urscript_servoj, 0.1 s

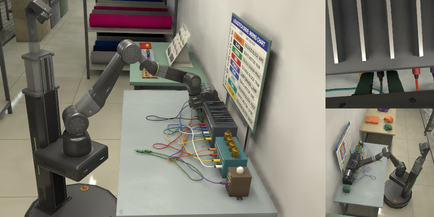R joints -49 46 63 -6 55 20, 555 450 54, 24 15 -96, 54 -84 0, 21. Torso joints 296. Base. Camera 1137 -1179 921, -40 81 -43, 88 47 5
servoj([-0.8620, 0.8093, 1.0982, -0.0997, 0.9624, 0.3424])
rq_move(205)
set_torso([0.296])
set_base([0.000, 0.000, 0.0000])

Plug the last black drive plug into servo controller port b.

servoj([-0.8626, 0.8078, 1.1024, -0.1021, 0.9566, 0.3450])
set_base([0.000, 0.000, -0.0001])
